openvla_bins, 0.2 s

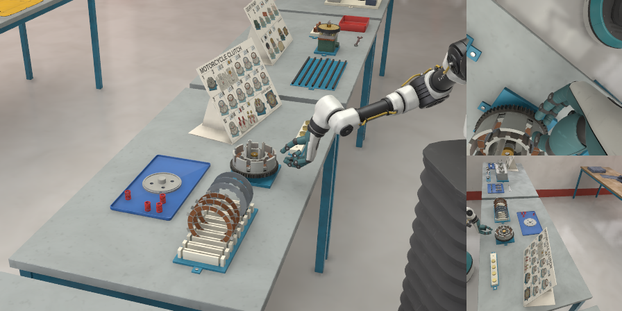R 171 -1 2065, -86 26 44, 40 88 26, 16, tips 15 32 124, 24 62 126, 7 63 125, -10 41 65, -22 40 59. Base. Camera 1054, 1 -88 -47

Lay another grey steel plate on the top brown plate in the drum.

123 125 113 104 145 137 42 128 128 128 128 128 128 128 128 128 128 128 128 128 128 128 128 128 128
